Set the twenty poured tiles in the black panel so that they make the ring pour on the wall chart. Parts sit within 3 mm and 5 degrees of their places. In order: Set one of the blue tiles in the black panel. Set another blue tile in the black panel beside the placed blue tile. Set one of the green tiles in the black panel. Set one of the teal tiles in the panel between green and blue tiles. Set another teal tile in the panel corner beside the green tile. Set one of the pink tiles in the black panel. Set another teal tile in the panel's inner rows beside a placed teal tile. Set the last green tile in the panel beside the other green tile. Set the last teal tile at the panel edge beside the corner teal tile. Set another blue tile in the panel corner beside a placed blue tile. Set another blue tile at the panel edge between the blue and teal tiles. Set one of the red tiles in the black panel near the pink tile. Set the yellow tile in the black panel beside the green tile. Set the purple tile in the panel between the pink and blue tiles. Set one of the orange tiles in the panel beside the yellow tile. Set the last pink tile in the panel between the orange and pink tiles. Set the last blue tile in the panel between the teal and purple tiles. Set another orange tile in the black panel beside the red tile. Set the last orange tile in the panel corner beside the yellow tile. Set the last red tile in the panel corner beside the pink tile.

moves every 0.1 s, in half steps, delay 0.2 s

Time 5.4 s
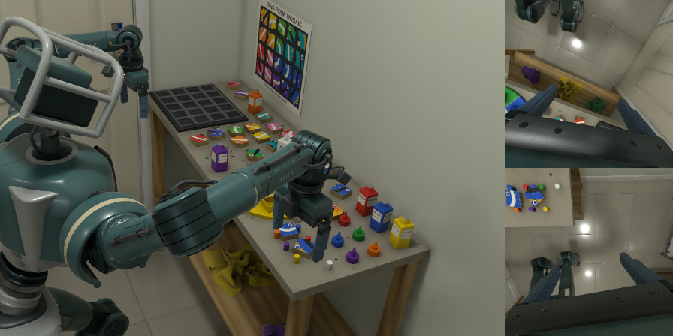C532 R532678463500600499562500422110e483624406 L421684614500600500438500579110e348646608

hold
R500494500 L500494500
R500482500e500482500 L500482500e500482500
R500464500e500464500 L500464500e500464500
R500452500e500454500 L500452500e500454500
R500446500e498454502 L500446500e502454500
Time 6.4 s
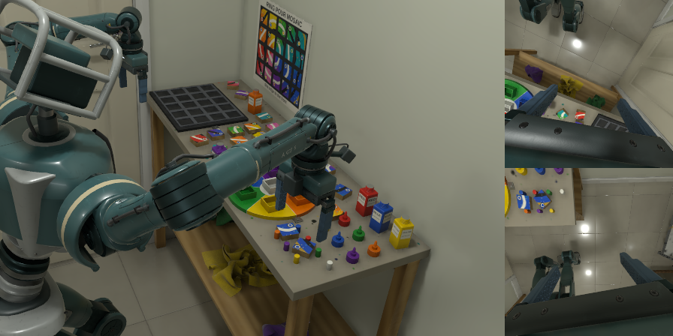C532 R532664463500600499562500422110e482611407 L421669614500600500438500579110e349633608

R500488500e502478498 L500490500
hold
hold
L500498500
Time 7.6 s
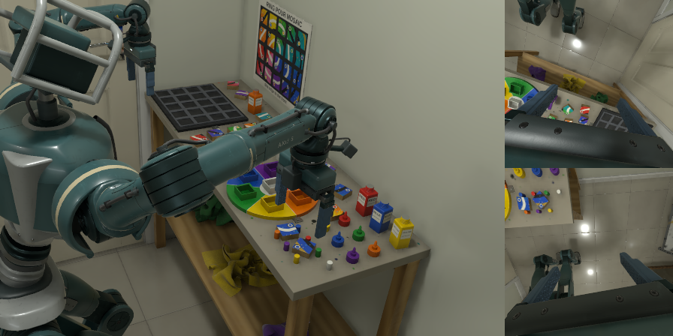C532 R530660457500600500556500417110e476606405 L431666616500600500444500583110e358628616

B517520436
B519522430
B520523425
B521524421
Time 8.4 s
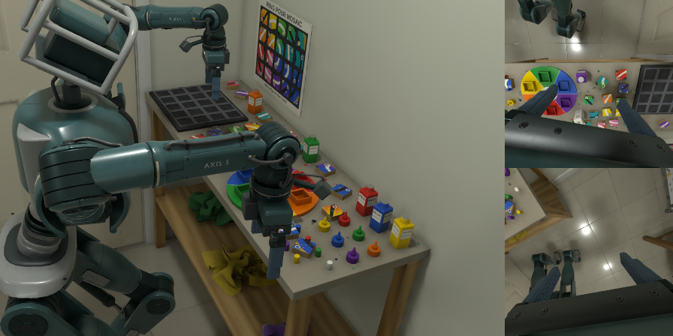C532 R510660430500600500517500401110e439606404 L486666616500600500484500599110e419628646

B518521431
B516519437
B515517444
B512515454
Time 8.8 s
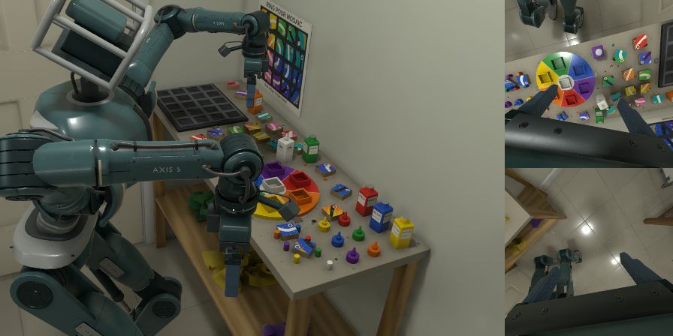C532 R497660420500600500496500400110e422606409 L512666607500600500505500600110e453628650

B509512464
R498500500 B506508474
B504505485
hold
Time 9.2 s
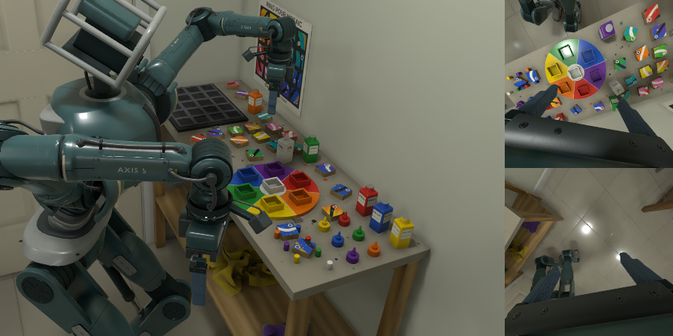C532 R488660416500600500484500401110e413606414 L525666600500600500517500599110e471628649

hold
hold
hold
hold
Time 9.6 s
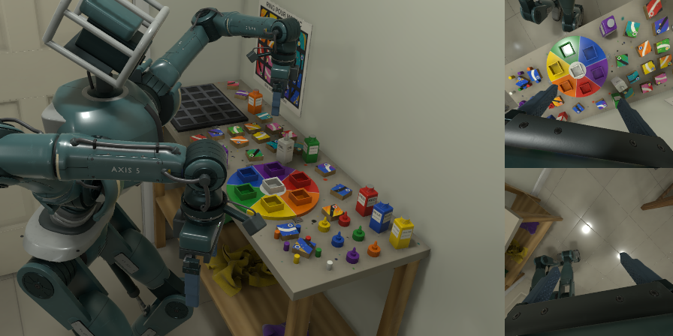C532 R488660416500600500483500401110e413606414 L526666599500600500517500598110e473628649

L501488496500494500460
L502474489500482500460
L505468474500458500460
L508470460500434500464
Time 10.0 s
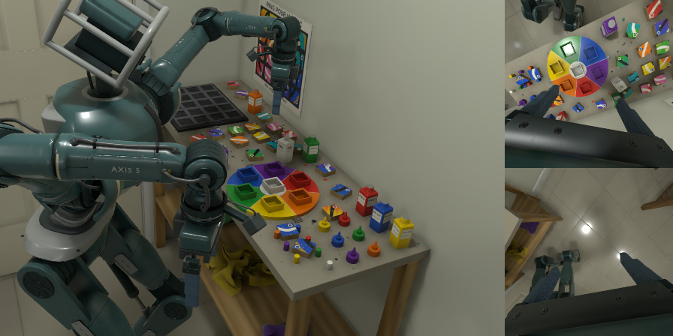C532 R488660416499600500483500401110e413606414 L526663598500600500511500599096e473626648

L508476449500418500500e515454464
L509484443500408500500e514452458
L510492441500404500500e520466461
L510500443500404500500e525478464
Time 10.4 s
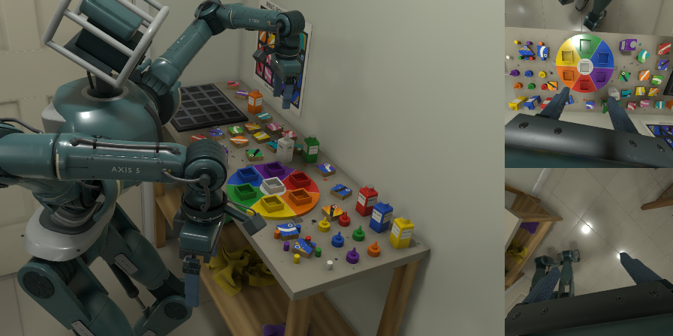C532 R488660416499600500483500401110e413606415 L528658588500600500456500590060e477617641

L510506443500404500500e522474461
L508508441500404498500e523480463
L508512441500404498500e525486462
L510518443498404500500e522482459
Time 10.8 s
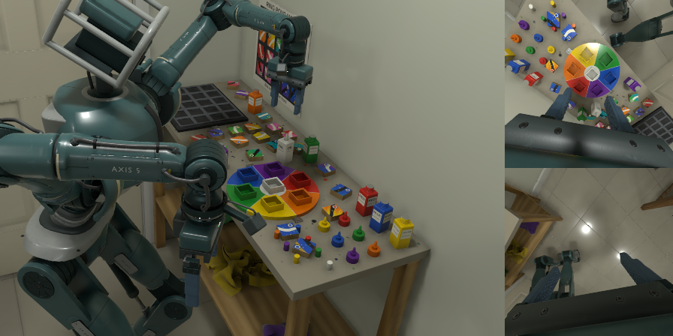C532 R488660416499600500483500401110e413606415 L530659575500600501408500539060e482612632

L511524445498404500500e524490460
L509528443500404500500e526492460
L509534443500406500500e521488455
L509538443500404498500e526496456
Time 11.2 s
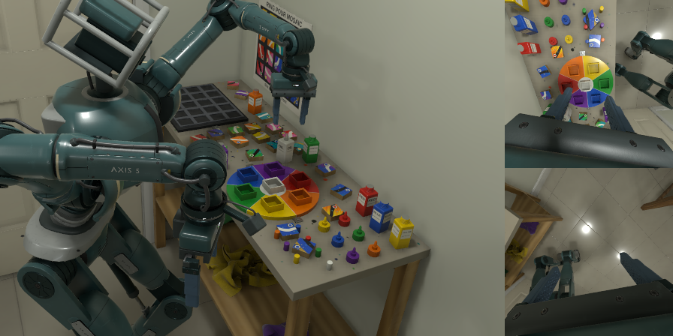C532 R488660416499600500483500401110e413606415 L532664563499600500405500470060e488609623

L509546443500406498500e528502457
L509554445498408500500e532508457
L509564445498408500500e533512454
L507574447500410500500e533514450
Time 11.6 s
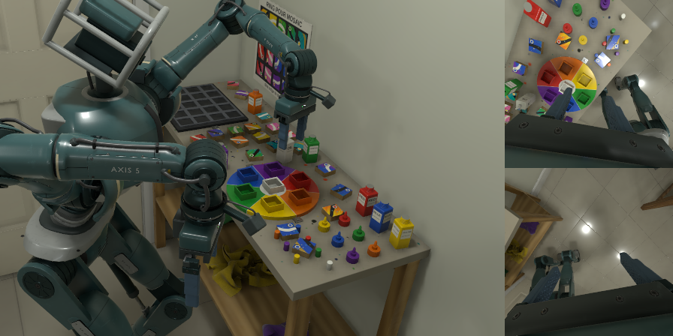C532 R488660416500600500483500401110e413606415 L534674551500600500446500416060e494609613

L506588452500418500500e537528453
L507600456500426498500e540540457
L504610462500438498500e544554464
L502614471500452500500e541558469
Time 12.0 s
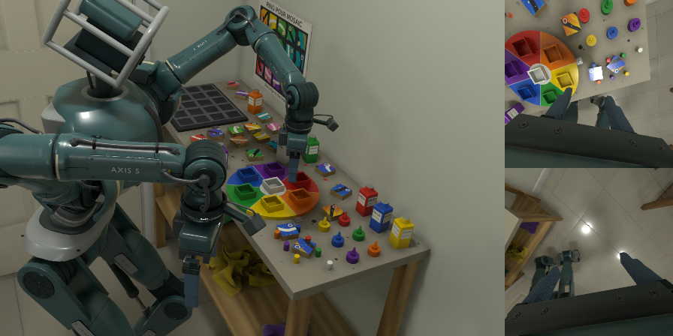C532 R488660416499600500483500401110e413606415 L536692540500600500505500400060e502615603

L500608482498468500500e537564480
L502592489498482500500e528556486
L501564496e517538492
L500538500500498498500
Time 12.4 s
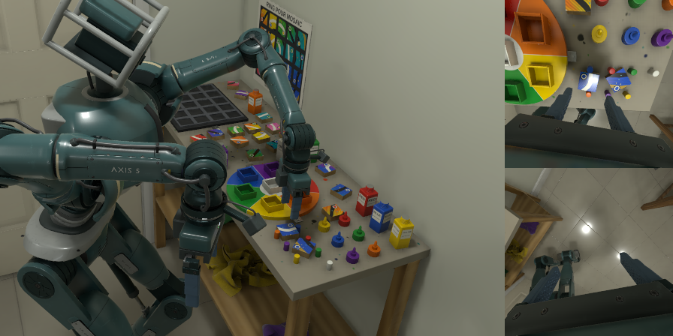C532 R488660416500600500483500401110e413606415 L536715536499600500531500405060e510628597

L498518500
hold
hold
hold
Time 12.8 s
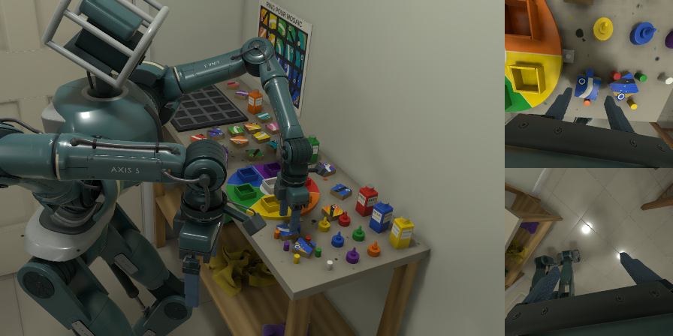C532 R488660416500600500483500401110e413606415 L536720535500600500532500405060e511631596

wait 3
L500508508
L499516513500498500500e503518516
L498522511e506526517
L499524504e508526507
L500526500
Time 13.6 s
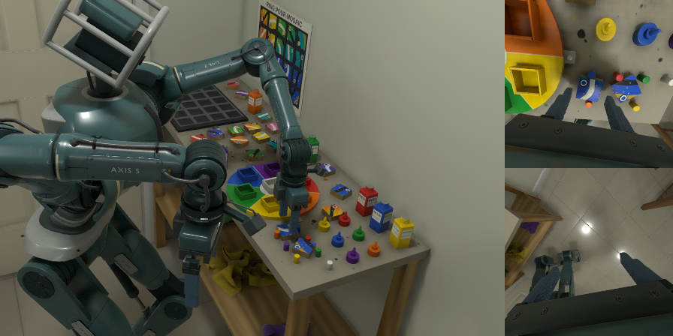C532 R488660416499600500483500401110e413606414 L536722537500600500532500405060e511634599

L500526498
L500520500
L500512500500500500480
hold
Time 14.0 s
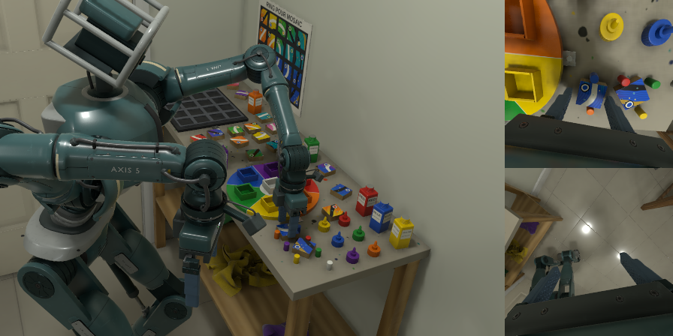C532 R488660416500600500483500401110e413606414 L536728537500600500532500405060e512637598

hold
hold
hold
hold
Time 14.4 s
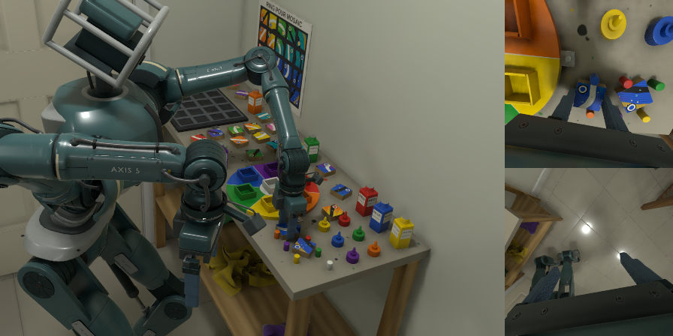C532 R488660416499600500483500401110e413606414 L536729537500600500533500405047e513637598

L500500500500500500492
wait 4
L500498500
L500496498
L500494498
L500490500
L500484500
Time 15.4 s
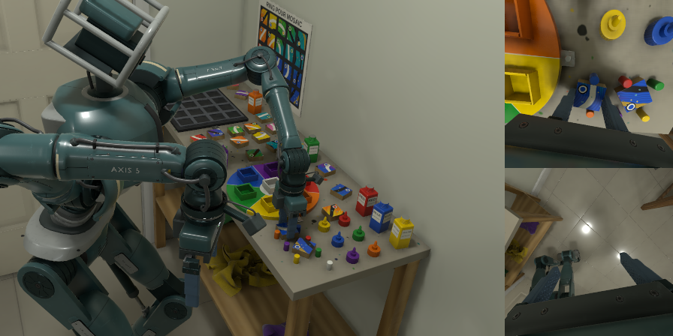C532 R488660416500600500483500401110e413606414 L536728537500600500533500405047e512637598

L500480500
L500478500
L502476500
L500472502
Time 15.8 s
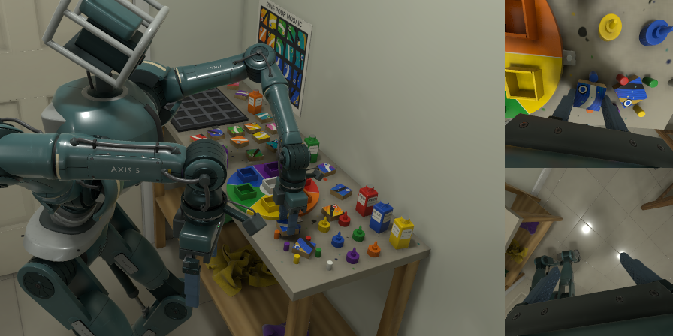C532 R488660416499600500483500401110e413606414 L536724537500600500532500405047e512635599

L498464509
L485450534
L471440565500498502500
L456444595
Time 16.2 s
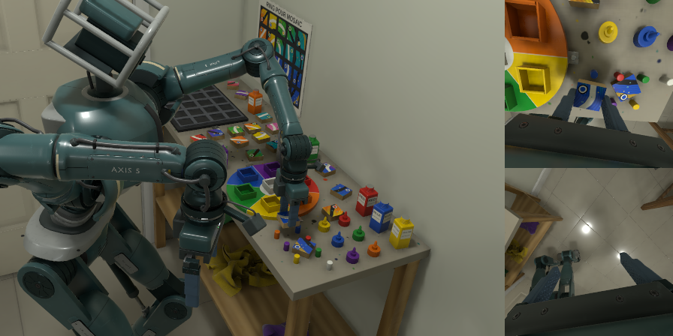C532 R488660416499600500483500401110e413606414 L535716540500600500532500405047e509631604

L450456611500498502500e441494621
L447466619e429514629
L444472624500496502500e417538632
L442478624e405550624
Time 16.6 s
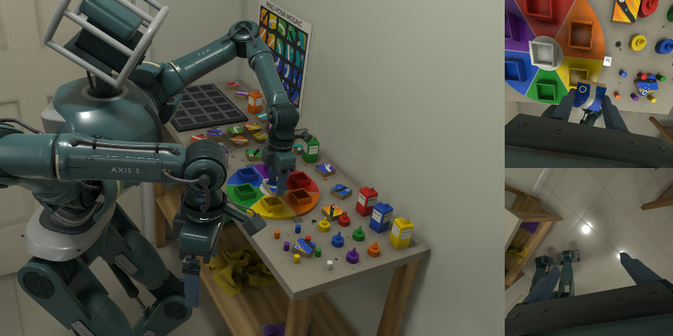C532 R488660416499600500483500401110e413606414 L525706562500600499534499406047e497628628

L444482624502498500500e393568614
L445486626502498500500e382580598
L445488626502496502500
L445488626502496502500
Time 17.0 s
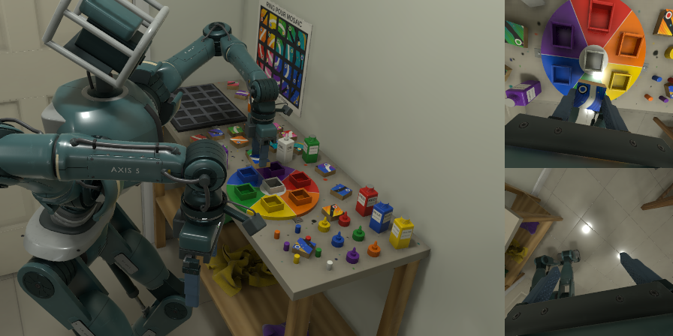C532 R488660416499600500483500401110e413606414 L513702589500600499536499407047e474642653

L445490626
L443494626502498502500
L443496626502496502500e374576504
L443496628e380538492
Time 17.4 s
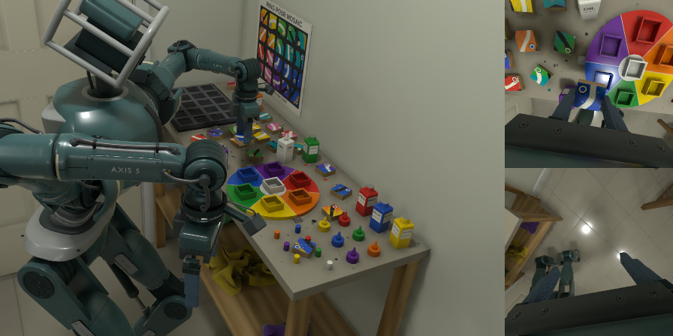C532 R488660416499600500483500401110e413606414 L501700615500600498537498407047e445665663

L441496629505496503500e383508488
L443498628e390482484
L443500628502498502500e396460481
L443502630e410446478
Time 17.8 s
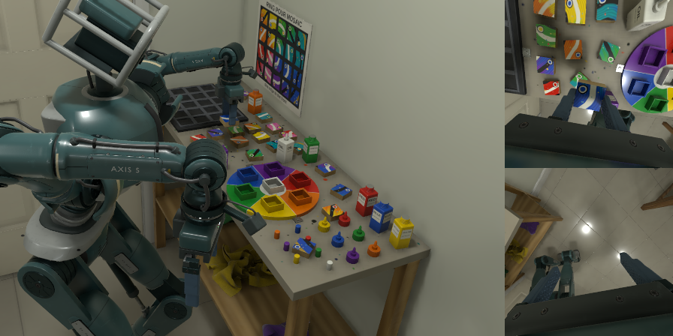C532 R488660416500600500483500401110e413605414 L489699642500600499540499408047e420669660

L443502628502498500500e426430477
L443502630502496502500e445442479
L443504628504496501500
L443510628
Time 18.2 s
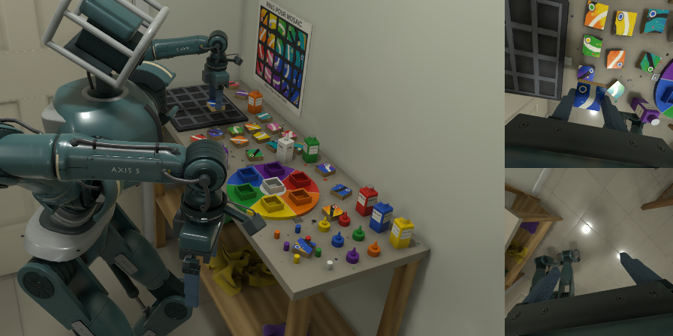C532 R488660416500600500483500401110e413606414 L476700669500600499542499409047e404657656

L443514626502498500500
L442520624e507506505
L446532615502496502500
L465556579
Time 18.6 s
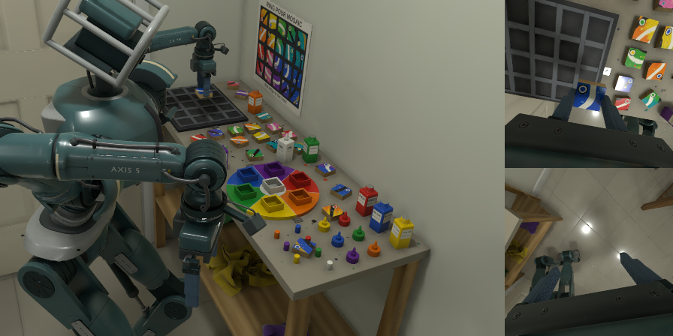C532 R488660416500600500483500401110e413606414 L464702695500600499543499410047e402656655

L482576539
L495566513
L499542504e505516503
L500520500
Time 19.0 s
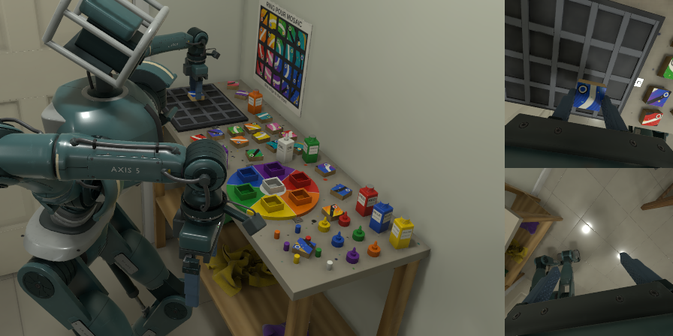C532 R488660416500600500483500401110e413606414 L459716706500600500545500411047e404658656

hold
hold
hold
hold
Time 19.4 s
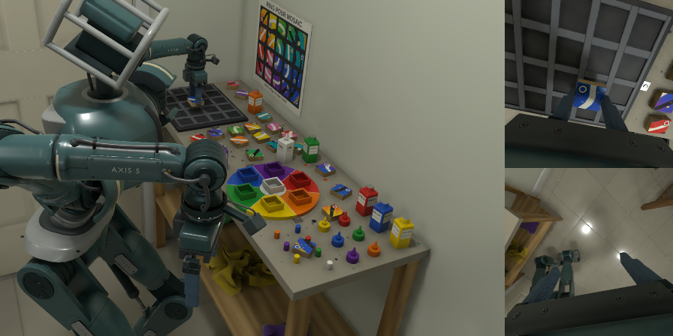C532 R488660416500600500483500401110e413606415 L459718706500600500545500411047e404660655

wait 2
L502506491
L503514483
L501520487
L499524496
L500524500
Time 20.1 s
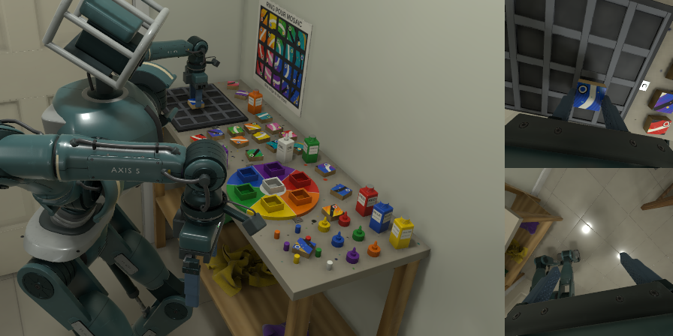C532 R488660416499600500483500401110e413606415 L460721704500600500545500410047e403660655

L500522500500502500500
L500518500
L500514500
L500508500
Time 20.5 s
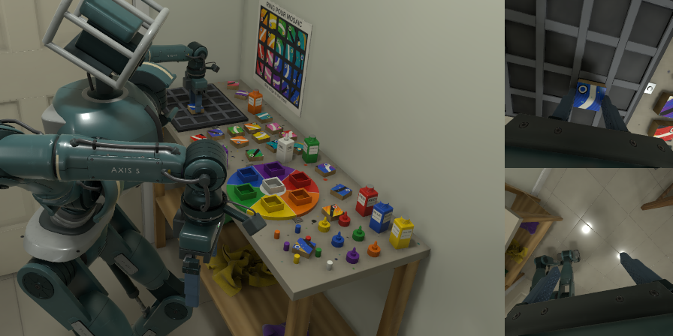C532 R488660416499600500483500401110e413606415 L460726704500600500544500410047e403661655

L500504500500500500510
L500502500500500500506
hold
hold
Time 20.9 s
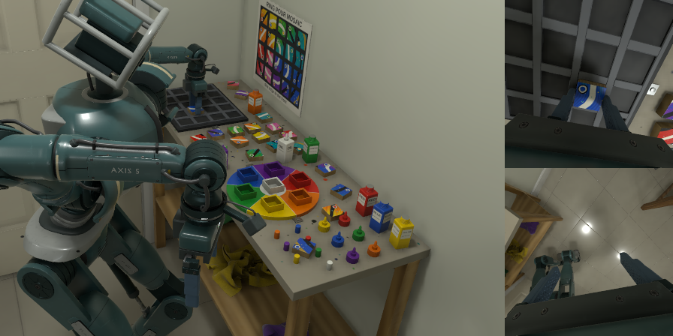C532 R488660416499600500483500401110e413606415 L460727704500600500544500410057e404661655

hold
hold
L500486500
L503472495500500500507e495500497
L517462472
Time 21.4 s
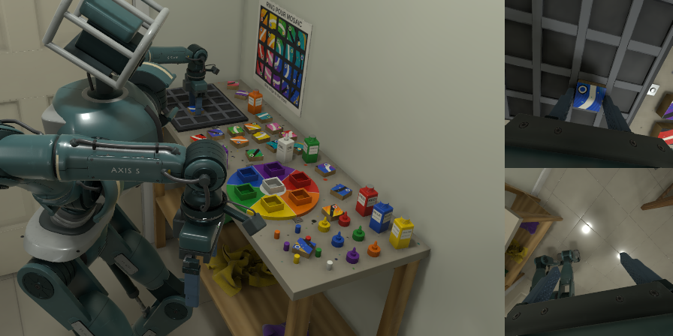C532 R488660416499600500483500401110e413606415 L460726704500600500544500410053e403661655

L533460444500498498500
L544468419
L551480403498498500500e500496500
L554492399498498500500e509502504
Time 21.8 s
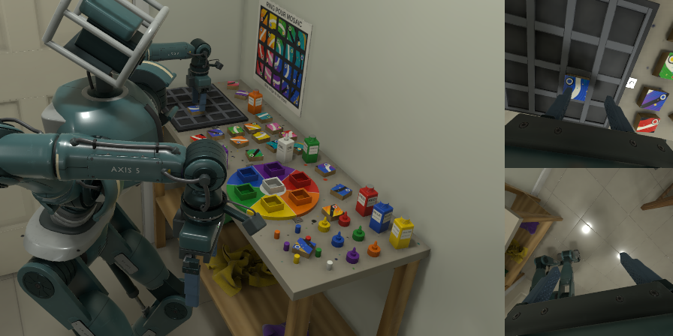C532 R488660416499600500483500401110e413606415 L466718693500600500545500410060e401659654

L555500401e514502507
L549508410500498500500e520500510
L542512426e519502510
L529516451498498498500e514504507
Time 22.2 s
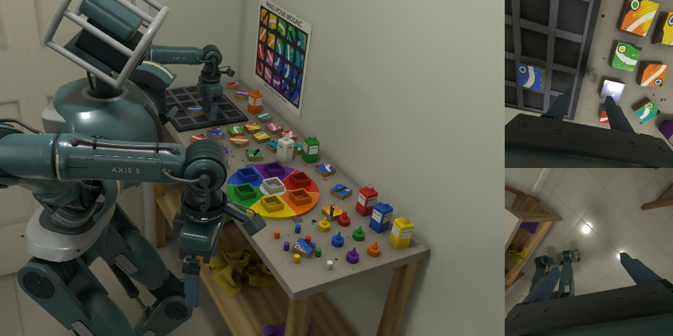C532 R488660416499600500483500401110e413606415 L477717672499600501546501411060e404659655

L513516473
L506510489
hold
hold
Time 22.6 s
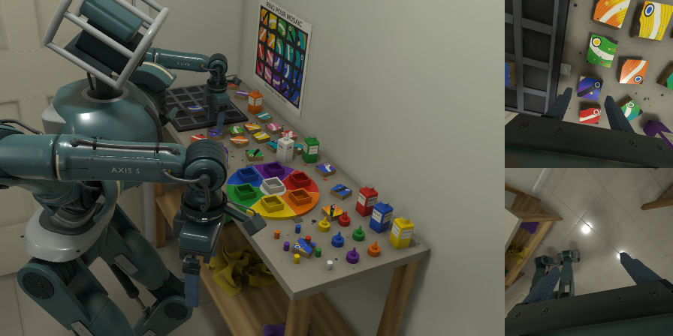C532 R488660416499600500483500401110e413606415 L481720665500600500547500412060e406660657

hold
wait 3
L498518502
L498536502
L498540500
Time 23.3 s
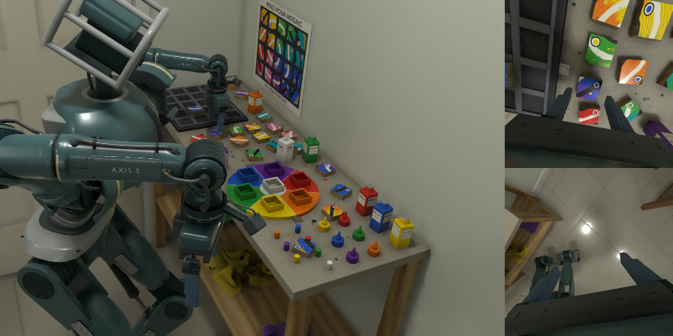C532 R488660416500600500483500401110e413606415 L481721665500600500547500412060e406660657

L500532500
L500520500
L500510500500500500480
hold
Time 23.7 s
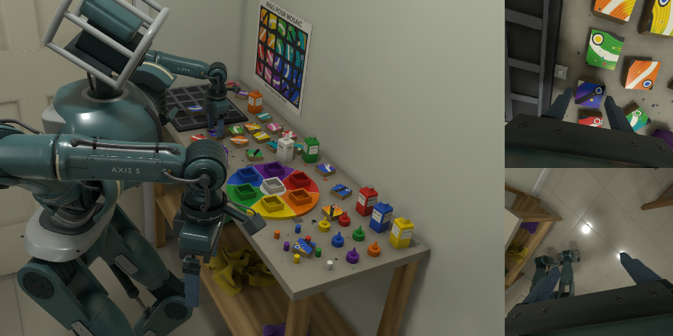C532 R488660416499600500483500401110e413606415 L481728665500600500547500412060e407660657

hold
hold
hold
hold
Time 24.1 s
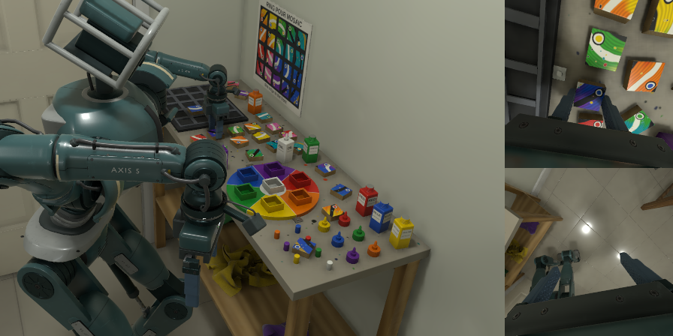C532 R488660416499600500483500401110e413606415 L481729665500600500547500412047e407660657

L500500500500500500492
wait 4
L500486500e493506497
L496468503e491504496
L477448519e475494489
L455440540e461492482
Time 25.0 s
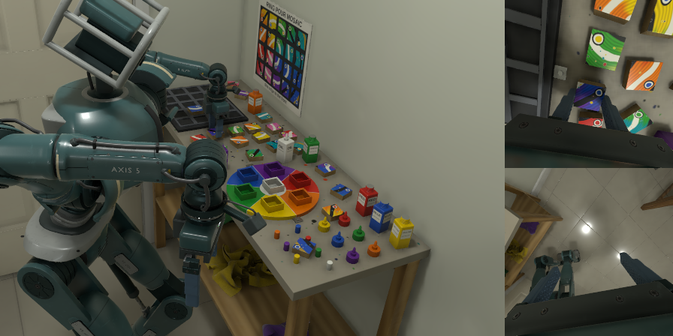C532 R488660416500600500483500401110e413606415 L480726666500600500547500412047e406660657

L431450561500502500500e452496473
L414468579e449496470
L405484585500502502500e451494469
L407494585e464498475
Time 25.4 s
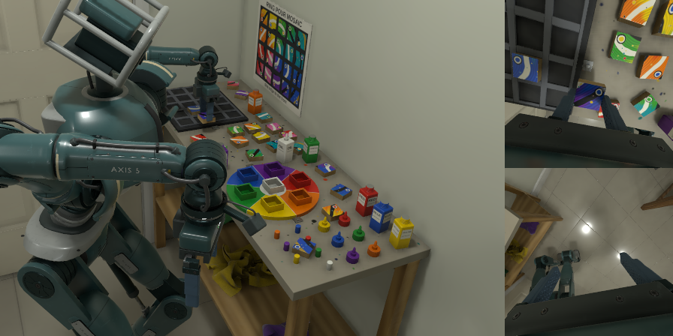C532 R488660416500600500483500401110e413606414 L467716678500600499546499411047e396659651

L416504577502502502500e476500483
L430514564e483498487
L454518542e490508492
L474516522e498504498
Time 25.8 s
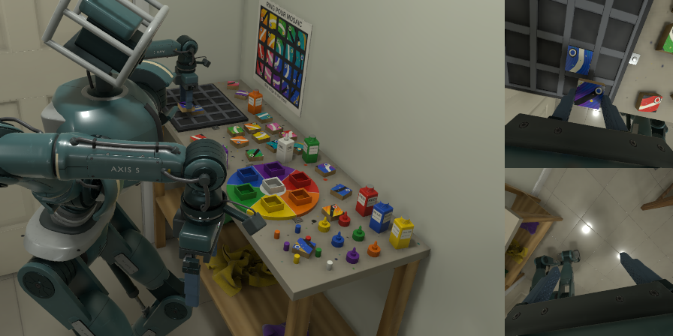C532 R488661416499600500483500401110e413606415 L449716694500600500545500411047e390659647

L489514508e500500500
Le500500500
hold
hold
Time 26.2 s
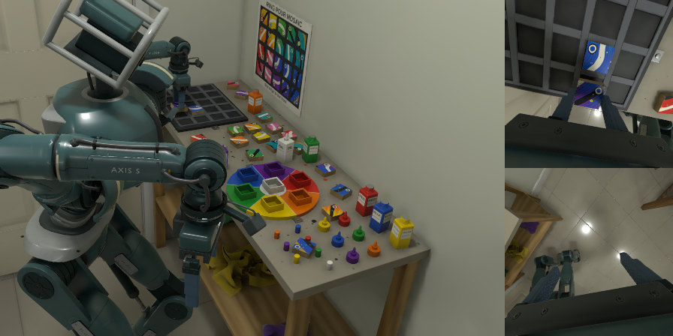C532 R488660416500600500483500401110e413606415 L445719697500600500545500411047e390659647

hold
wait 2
L502508500501502496500
L502516500504502491500
L502522500
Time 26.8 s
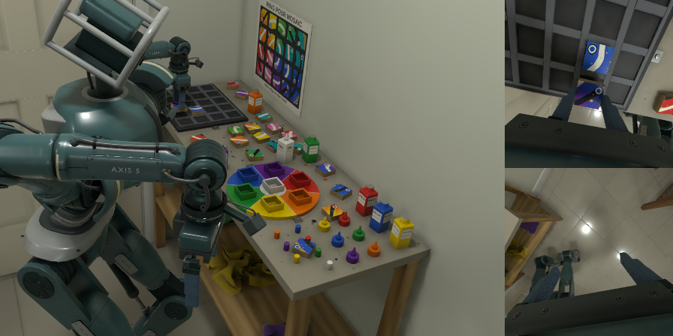C532 R488660416499600500483500401110e413606415 L446720697501600501544500410047e390660646

L500522500
L500518500
L498514500
L500508500
